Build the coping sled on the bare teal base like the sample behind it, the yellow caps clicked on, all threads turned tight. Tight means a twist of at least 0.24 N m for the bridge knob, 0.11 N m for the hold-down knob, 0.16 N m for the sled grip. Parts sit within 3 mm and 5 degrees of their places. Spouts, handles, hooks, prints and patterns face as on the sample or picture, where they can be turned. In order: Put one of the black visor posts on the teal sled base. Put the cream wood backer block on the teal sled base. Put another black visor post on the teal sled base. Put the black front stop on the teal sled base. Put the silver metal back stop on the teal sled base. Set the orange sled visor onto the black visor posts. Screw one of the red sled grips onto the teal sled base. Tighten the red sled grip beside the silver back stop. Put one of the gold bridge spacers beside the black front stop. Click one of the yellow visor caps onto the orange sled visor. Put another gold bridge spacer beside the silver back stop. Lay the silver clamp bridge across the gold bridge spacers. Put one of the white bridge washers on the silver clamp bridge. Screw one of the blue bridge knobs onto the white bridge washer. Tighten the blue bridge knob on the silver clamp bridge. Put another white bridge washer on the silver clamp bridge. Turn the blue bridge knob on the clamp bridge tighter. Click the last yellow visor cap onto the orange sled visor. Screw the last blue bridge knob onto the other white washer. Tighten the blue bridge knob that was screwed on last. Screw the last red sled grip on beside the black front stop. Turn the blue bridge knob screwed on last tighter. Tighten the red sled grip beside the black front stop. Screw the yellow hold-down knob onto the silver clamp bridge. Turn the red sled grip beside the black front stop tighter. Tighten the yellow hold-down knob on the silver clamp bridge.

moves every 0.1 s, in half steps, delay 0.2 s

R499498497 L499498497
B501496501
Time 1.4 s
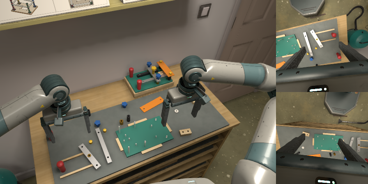C546 R543679381500600500407500464128e627625376 L435689366500600500407500464128e374642311

B504487502
B508474504
B512461507
B515451509
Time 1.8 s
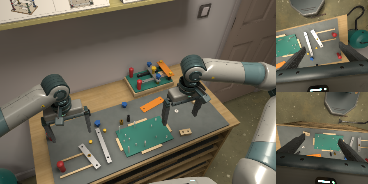C546 R545679383500600500407501464128e630625380 L437689368501600500407501464128e378642313

B517444509
B518441510
B518440510
B517443510
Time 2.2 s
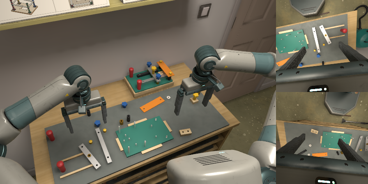C546 R562679400500600500408500461128e646625398 L454689382500600500408500461128e395642324

B516449509
B513458507
B509468505
B505481503
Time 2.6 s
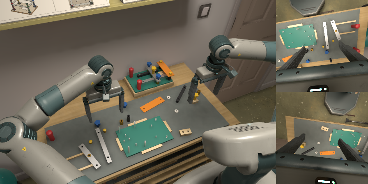C546 R577679416500600500409499459128e660625416 L470689395500600500409500459128e411642335

hold
hold
hold
hold
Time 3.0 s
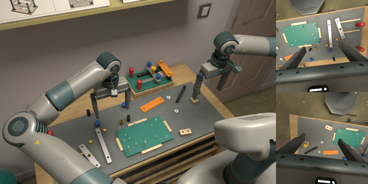C546 R580679418500600500409500458128e663625419 L472689397500600500409500458128e415642337

hold
hold
hold
hold
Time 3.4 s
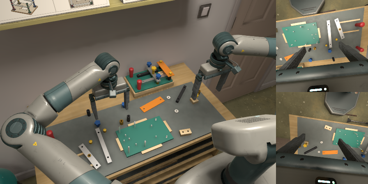C546 R580679419500600500409500458128e663625419 L473689397500600500409500458128e415642337

hold
hold
hold
R494518494500504500460 L509508513500500500460e506492509
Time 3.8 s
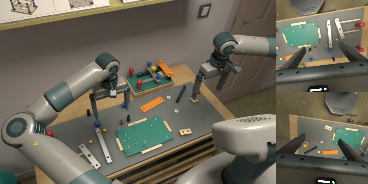C546 R580679419500600500409500458128e663625419 L472689397500600500409500458128e415642337

R488540490500508500460 L517522530500500500460e517486522
R475582484500514500466 L530546561500500500460e535498550
R464618478500518500500 L542570588500500500460
R459646474500520500500 L550592605500500500460
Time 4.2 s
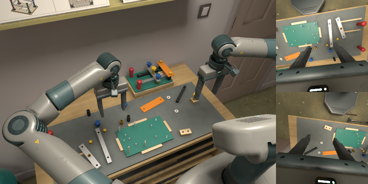C546 R578685418500600500408500462086e662627421 L475692401500600500409500458076e417640340

R459660474500520500500e452566538 L554606610502500501486
R464664475502518501500e452572536 L554618605
R467666477501516503500 L550624598
R475664480501512503500 L541634581
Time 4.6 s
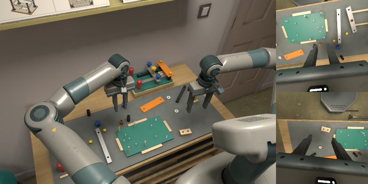C546 R571710415501600500404501473076e654637427 L483708418500600499409500458034e428648354

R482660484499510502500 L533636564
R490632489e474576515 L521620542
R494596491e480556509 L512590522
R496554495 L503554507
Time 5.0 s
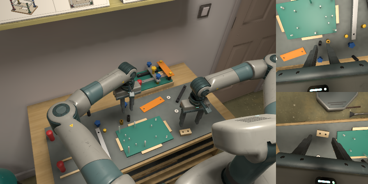C546 R568736412500600499402500478076e649651431 L489730430500600499409499458034e437660363

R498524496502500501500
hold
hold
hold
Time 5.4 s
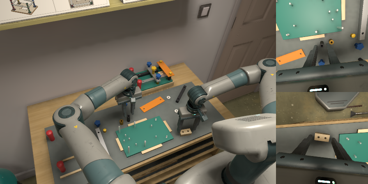C546 R568743412500600499402500479076e648655431 L489737431500600500409500458034e438664364

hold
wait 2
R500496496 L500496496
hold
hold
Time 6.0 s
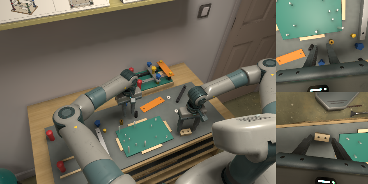C546 R568743412500600500402500479076e648655431 L489737431500600500409500458034e438664364

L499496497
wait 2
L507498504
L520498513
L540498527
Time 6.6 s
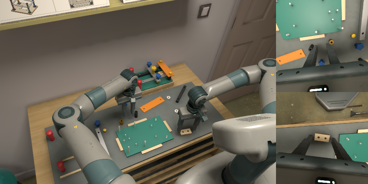C546 R568743412500600500402500479076e648655431 L489736431500600500409500458034e438664364

L552498538
R499498497 L552498538
L540502530
L524516518
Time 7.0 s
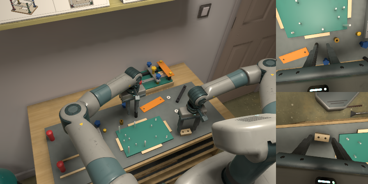C546 R568743412500600500402500479076e648655431 L495737436500600500409500458034e443664367

L510534506
L503546499
L499548497
L499536497
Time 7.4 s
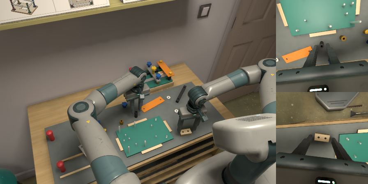C546 R568743411500600500402500479076e647655431 L500740439500600500409500458034e449665371

L501524498
hold
L500506496500500500479
hold
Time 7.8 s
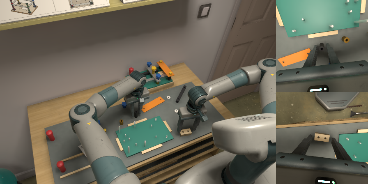C546 R568743412500600500402500479076e648655431 L500746439500600500409500458034e450669371

L499500497
L499500497
L499498497
L496482495501500498494
L491462487
L472434466
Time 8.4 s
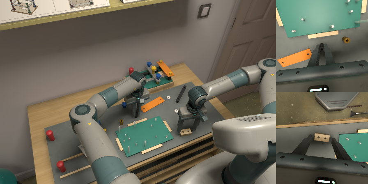C546 R568743411500600500402500479076e648655431 L500746439500600500409500458017e449669371

L450416437
L427408414
L414410396
L408416390
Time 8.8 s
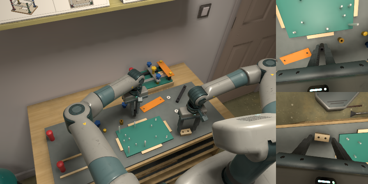C546 R568743412500600500402500479076e648655431 L495736433500600501409500458017e439663365

L413428391
L433458415
L456492442
L477508469497500501500
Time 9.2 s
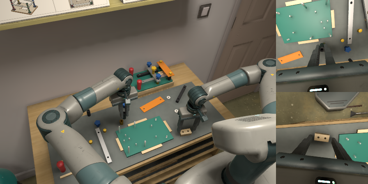C546 R568743411500600500402500479076e648655431 L481724417500600501409501458017e424657350

hold
hold
hold
hold
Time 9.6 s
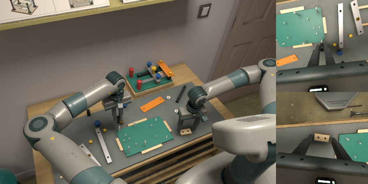C546 R568743411500600500402500479076e648655431 L477724412500600500409500458017e421657347

R500512500 L506506490
R500526500 L511516483
R500534500 L511524483
R500534500 L506526490
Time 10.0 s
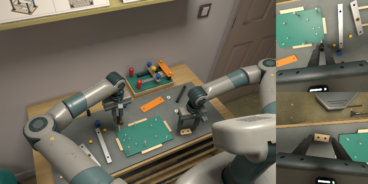C546 R568744412500600500402500479076e647656431 L477725411500600500409500458017e421658347

R501524498 L502530494
R501518498 L500530496
L499522497
R499504497500502500479 L499512497
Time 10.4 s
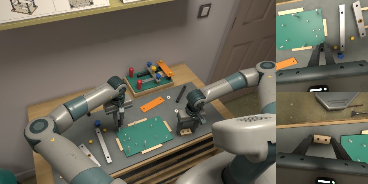C546 R568749412500600500402500479076e647659432 L478729410500600500409500458017e421660347

hold
R499500497
hold
R500500500500500500493
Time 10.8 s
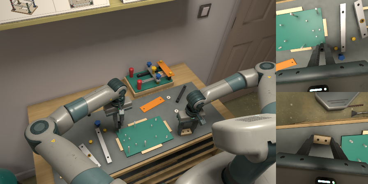C546 R568750412500600500402500480061e647660432 L478732410500600500409500458017e421662347

R500500500500500500504
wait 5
L501498498
R499500497 L503498499
hold
hold
hold
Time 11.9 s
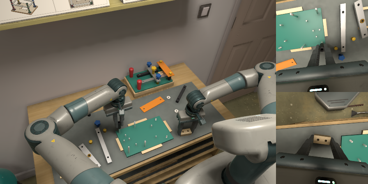C546 R568750412500600500402500480061e647660432 L478732410500600500409500458017e421662347

L501522498e504504505
L501544498e503520502
L501562498
L499564497
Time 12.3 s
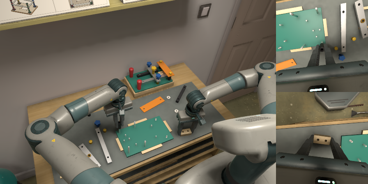C546 R567750412500600500402500480061e647660432 L478735410500600500409500458017e421662347

L499550497
L499532497
L500514500
R501498498 L501506498500500500510
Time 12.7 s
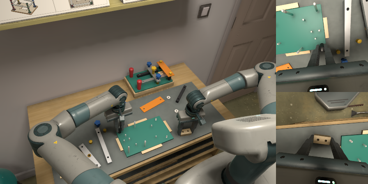C546 R567750412500600500402500480061e647660432 L478744410500600500409500458017e421668347

R499482497 L501502498500500500508
R489464495500498500500 L501496498
R453444489502496501500 L499480497
R413438481502492501500e404462525 L499458497e498492499
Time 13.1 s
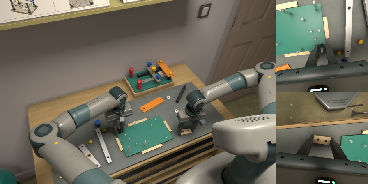C546 R567749412500600499402500480061e647660432 L478745410500600500409500458025e422668347

R375448473501490498500e359468529 L499420497e500456504
R351464470501488498500e330478525 L492394502
R340480465500488500500e322490516 L458408525
R337486466501486503500 L420446549500500500508
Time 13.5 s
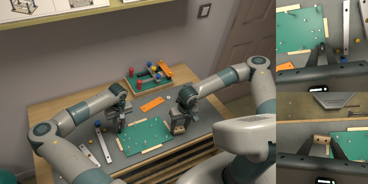C546 R554740409500600500403500475061e635654435 L478737410500600500409500458025e421666347

R335490465501486503500 L388488569
R335492465501486503500 L372514580
R335492465499486502500 L365528583
R336492463499488502500 L365534583
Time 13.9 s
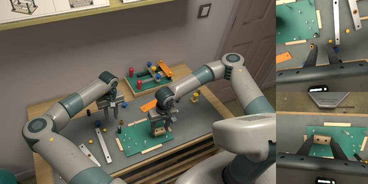C546 R524738404501600500405501467061e600653436 L463729420501600499409500458033e420658346

R340492465501488503500 L367534579
R350498467501488503500 L377532576
R387512476 L398526561
R431524485501494503500e433516472 L426518546
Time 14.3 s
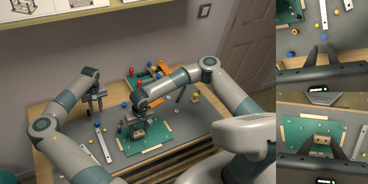C546 R497737399501600499408501461061e575655430 L441734433501600499409501458033e424661350

R471524494e468512487 L457510527
Re487506494
hold
hold
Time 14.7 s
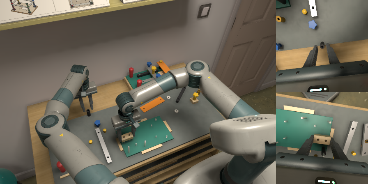C546 R488741397500600500409500459061e567657426 L432737439501600499409501458033e427663354

hold
hold
hold
hold
R506500502 L506496499
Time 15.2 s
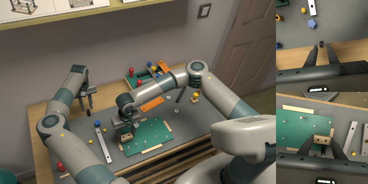C546 R488741397500600500409500458061e566656426 L431737440500600500409500458033e428664354

hold
hold
hold
hold
R503504499 L504516498
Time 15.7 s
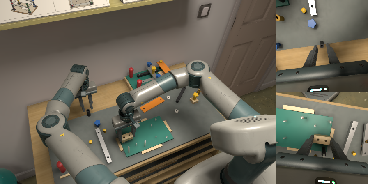C546 R488741397500600500409500458061e567657426 L432737440500600500409500458033e428663354

R503510499 L506534499
R503520499 L506546499
R503526499 L503544499
R501528498 L503534499
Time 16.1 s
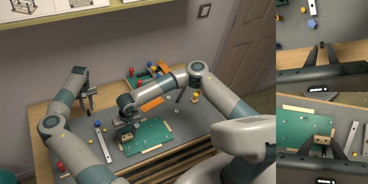C546 R489743397500600500409500458061e567658426 L432741440500600500409500458033e428666355

R503526499 L503522499
L504510498
R503508499 L504504498500500500479
L502502497
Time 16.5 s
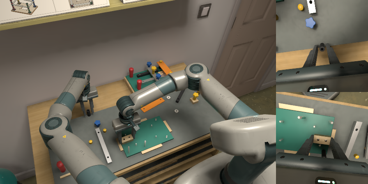C546 R488747397500600500409500458061e566661426 L432746440500600500409500458033e429668355

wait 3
L503502499500500500495
hold
hold
R503500499500500500510
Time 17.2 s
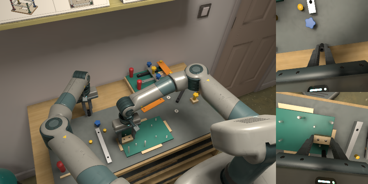C546 R488747397500600500409500458061e566661426 L432746440501600500409500458017e429669355

R503496499500500500507
R503480499
R505456503 L503498499
R519424519500504500500 L505482496
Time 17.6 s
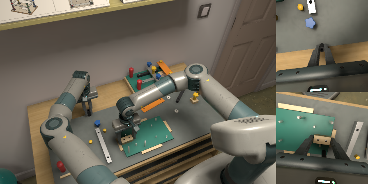C546 R489747397500600500409500458068e566661426 L432746440501600500409500458017e429669355

R538402541500510500463 L513464487
R568414571500520500500 L541444462
R596444596500528500500 L570434433
R613478614500534500500 L596438407
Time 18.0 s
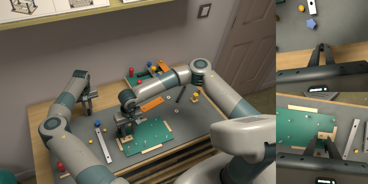C546 R493734403500600500407500463031e573652429 L434743438500600500409500458017e427666353

R621502623500536500500 L613446392
R621514626501538498500 L620454384e461474449
R621518626501538498500 L622456381
R621520626501536498500 L623458379
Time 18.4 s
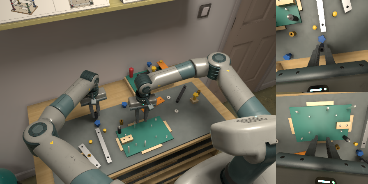C546 R509732420500600500402500479031e589651434 L448734425499600501409500458017e420663345

R621520626500536500500 L623458379
R621520626500536500500 L622458381
R620518628502536501500e600510499 L622460381e497492498
R619520627503536499500 L620462382e508482514
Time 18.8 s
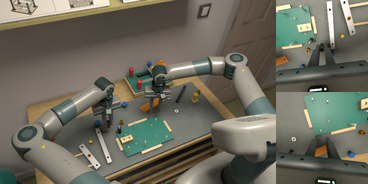C546 R531736443500600499400500502031e615654437 L469727404500600501409500458017e415658338

R619520627503538499500 L614468387e515480521
R620518625501538498500 L588488413
R620518625501538498500 L557510444
R618518624500536500500 L528518470
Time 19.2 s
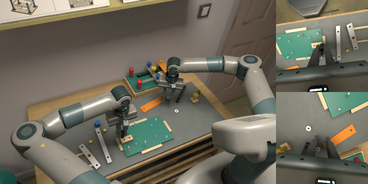C546 R550739463500600500403500523031e629655436 L487722386500600501409500458017e416655340

R612518618503534499500
R593514596503528499500 L504504493
R569508570503520499500
R539504539 L502498497
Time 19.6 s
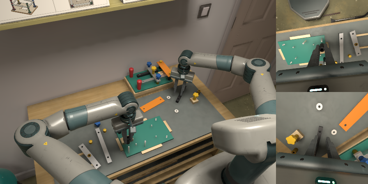C546 R569743483500600499409500541031e637658434 L491724383500600500409500458017e417657341

hold
hold
hold
hold
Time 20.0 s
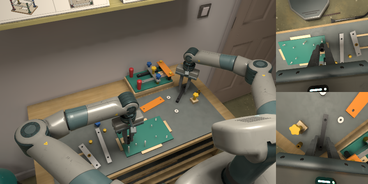C546 R574743488500600500411500545031e638659434 L491724383500600500409500458017e417657341

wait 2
L499500497
R496496495 L498500496
hold
L498498496
hold
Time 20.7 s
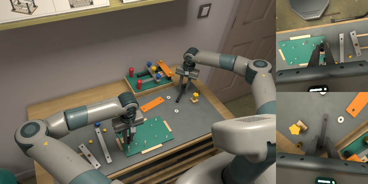C546 R574743488500600500411500545031e638659434 L491725383500600500409500458017e417657341

hold
hold
R500512500500502500500 L504504490
R500526500 L506512483
R499534497 L506520483
